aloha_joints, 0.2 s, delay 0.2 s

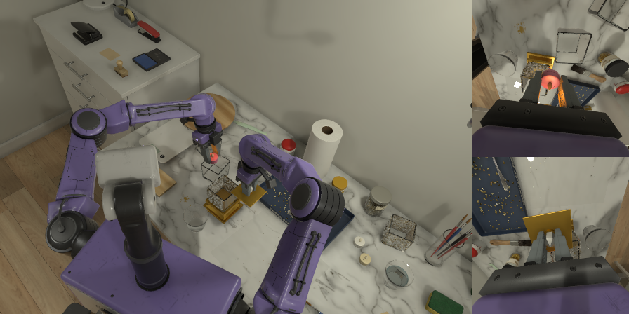R joints 130 4 42 87 -20 -69 -5, 514 -26 936, 0 1 -100, -96 28 0, 20. L joints 108 34 67 80 -35 -90 -40, 571 144 949, -6 -20 -98, 96 -28 0, 35. Torso joints 713. Base. Camera -162 -251 1954, 59 24 -77, 44 -90 5
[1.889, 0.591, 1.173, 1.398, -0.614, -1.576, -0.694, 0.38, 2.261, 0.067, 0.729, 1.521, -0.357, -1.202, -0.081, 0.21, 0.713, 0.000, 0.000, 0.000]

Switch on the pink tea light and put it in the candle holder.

[1.885, 0.541, 1.176, 1.597, -0.717, -1.435, -0.518, 0.27, 2.305, 0.232, 0.667, 1.643, -0.432, -1.181, -0.148, 0.00, 0.714, 0.000, 0.000, 0.000]
